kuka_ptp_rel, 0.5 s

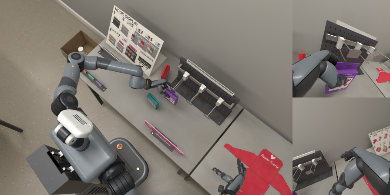R joints -15 54 40 94 -83 68 -161, 480 -473 360, 32 71 -63, 91 -42 -2, 96, tips 17 -13 122, 29 106 123, 6 107 125, -18 107 121. L joints 45 59 -63 99 -143 14 -77, 580 17 176, 11 -84 -53, -99 -13 0, 22, tips 17 -26 124, 25 -64 125, 6 -64 125, -13 -42 57. Torso joints 695. Base. Camera 176 -340 1584, 19 29 -94, 76 -65 -5

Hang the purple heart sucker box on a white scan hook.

L: PTP_REL {A1 6.14, A2 -1.32, A3 -6.13, A4 -6.32, A5 4.23, A6 -4.05, A7 -0.77}
L: GRIP(7.1)
